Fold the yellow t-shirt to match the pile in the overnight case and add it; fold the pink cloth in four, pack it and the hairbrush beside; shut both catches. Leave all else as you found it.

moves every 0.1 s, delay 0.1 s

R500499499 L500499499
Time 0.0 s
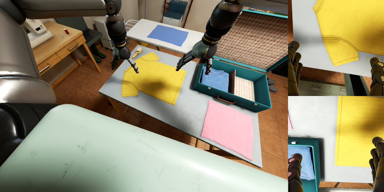C560 R565592340500600500405500532126t500425645i523574647m500574647r477574647e606512279 L474606356501600500595499468126t500576645i523426647m500426647r477426647e407524327 E519561

E491496
E467486
E433473
R501500498 E401460
E378450
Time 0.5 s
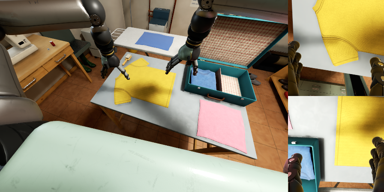C556 R546593348500600500401500516126t500425645i523574647m500574647r477574647e596513295 L453608349501600500599499484126t500576645i523426647m500426647r477426647e393525309 E509557

E369447
E376450
R501499499 E398459
E433472
hold
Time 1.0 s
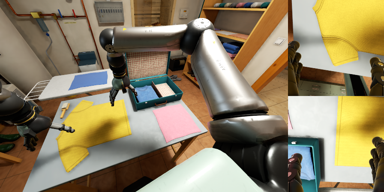C542 R467599348500600500411500454126t500425645i523574647m500574647r477574647e539519335 L391613293501600501589499546126t500576645i523426647m500426647r477426647e367531225 E472542

hold
hold
hold
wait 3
E512506
E538517
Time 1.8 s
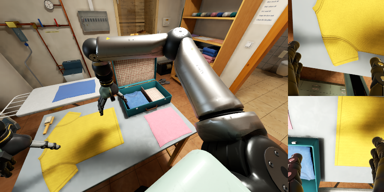C540 R457600345500600500415500447126t500425645i523574647m500574647r477574647e530520338 L387614284501600501585499553126t500576645i523426647m500426647r477426647e367531214 E468540

E571532
E600545
E615552
E612551
E591541
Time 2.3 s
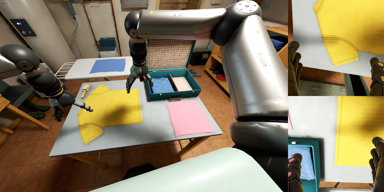C549 R504596354500600500402500482126t500425645i523574647m500574647r477574647e569516321 L416610324501600500598499518126t500576645i523426647m500426647r477426647e372528266 E489550

E557526
hold
hold
hold
hold
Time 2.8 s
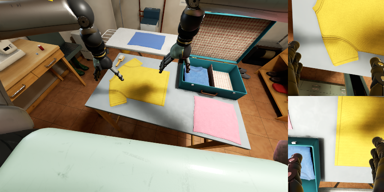C558 R544593349500600500401500514126t500425645i523574647m500574647r477574647e595513297 L451607348501600500599499486126t500576645i523426647m500426647r477426647e391524307 E508558

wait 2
R500501497 L501500497
R499503496t500501500i500499500m500499500r500499500e498497500 L501501496500499500500t500498500i500502500m500502500r500502500e502496500
R498505495t500502501e498496499 L501503495t500498501e502494500
R497506493500501500500t500509504i500495502m500495502r500495502e498497499 L502503494500498500500t500491504i500505502m500505502r500505502e502495500
R496508492t500502500i500498500m500498500r500498500e499500500 L502505493500498500500t500498500i500502500m500502500r500502500e502497500
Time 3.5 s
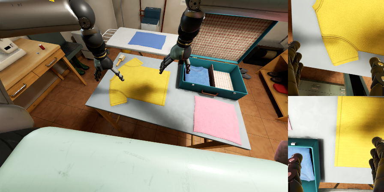C558 R543595348500600500401500514126t500425645i523573647m500573647r477573647e595512296 L451608347501600500599499487126t500574645i523428647m500428647r477428647e391523307 E508558

R496510491500501500500t500503499i500496500m500496500r500496500e499500500 L502506492501498500500t500497499i500504500m500504500r500504500e501498500
R495510491t500500498e499500500 L502506492501497500500e501498500
R495510491501501500500t500502498i500497499m500497499r500497499e499500500 L501506491500497500500t500499498i500503499m500503499r500503499e501497500
R496510491t500502499i500497499m500497499r500497499e499500500 L502505491500498500500t500497499i500504499m500504499r500504499e502497500
R496510491500501501500t500504499i500496499m500496499r500496499e499500501 L502506491500498500500t500495500i500504500m500504500r500504500e502498501
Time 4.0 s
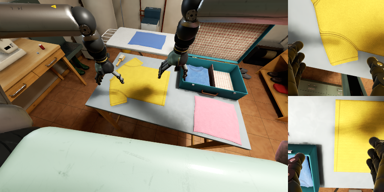C558 R541600344500600500401500516119t500430645i523568647m500568647r477568647e595511296 L452612344501600500600499491119t500570645i523433647m500433647r477433647e391521306 E508558

R496510491500502501500i500496500m500496500r500496500e498500501 L502506492500498500500i500505500m500505500r500505500
R495511492t500505500i500495500m500495500r500495500e497501502 L501506492500497500500t500495500i500505500m500505500r500505500
R496510491500501500500t500503500i500495500m500495500r500495500e497503503 L501506492500497500500t500497500i500505500m500505500r500505500
R496510491t500505500i500495500m500495500r500495500 L502506491500498500500t500496500i500505500m500505500r500505500
R495511491500501500500t500507500i500495500m500495500r500495500 L502506491500498500500t500494500i500505500m500505500r500505500
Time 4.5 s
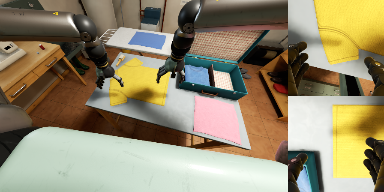C558 R538606340500600500402500519107t500436645i523561647m500561647r477561647e594511296 L452616340501600500600499496106t500564645i523440647m500440647r477440647e390522306 E508558

R495510491t500509500i500495500m500495500r500495500 L502506492500497500500t500491500i500505500m500505500r500505500
R496510491500501500500t500509500i500495500m500495500r500495500 L502506492500497500500t500491500i500505500m500505500r500505500
R496510491t500508500i500495500m500495500r500495500 L502506491500498500500t500492500i500505500m500505500r500505500
R496510491500501500500t500507500i500495500m500495500r500495500 L502506491500498500500t500493500i500505500m500505500r500505500
R495510491500501500500t500506500i500495500m500495500r500495500 L501506492500497501500t500494500i500505500m500505500r500505500
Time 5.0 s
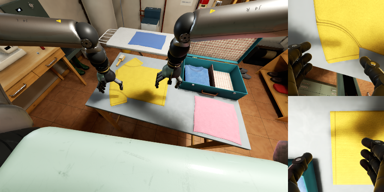C558 R535612336500600500402500521090t500446645i523554646m500554646r477554646e594515298 L453619336501600500600499500089t500554645i523447647m500447647r477447647e390524306 E508558

R495510492t500506500i500495500m500495500r500495500 L501506492t500494500i500505500m500505500r500505500
R496511491500501501500t500506500i500495500m500495500r500495500 L502506491500498500500t500499499i500505500m500505500r500505500
R496510491t500506500i500495500m500495500r500495500 L502506492500497500500t500497499i500505500m500505500r500505500
R496510491501501500500t500501500i500495500m500495500r500495500 L502506492500497500500t500498500i500505500m500505500r500505500
R495510491500502500500t500503500i500495500m500495500r500495500 L502506491500498500500t500495500i500505500m500505500r500505500
